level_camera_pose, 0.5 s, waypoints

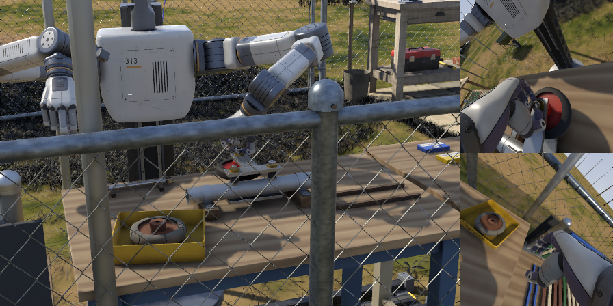R -373 429 1438, 0 100 0, 17 0 -99, 45, tips 15 17 124, 24 76 126, 6 77 125, -10 40 66, -21 39 59. L 10 549 1647, 1 100 0, 79 0 -62, 11, tips 18 -28 106, 18 -64 107, 7 -44 66, -10 -41 58, -22 -41 52. Base. Camera 651, -1 31 95, 100 2 0
R407607609500600500517500401045t500500500i500500500m500500500r500500500l500500500 L502637662501600500579500438011t500500500i500500500m500500500r500500500l500500500 B500500500

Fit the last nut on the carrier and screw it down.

Rr500500499l500500499 L504637662500600500589499546010m500501508r500501506l501501505
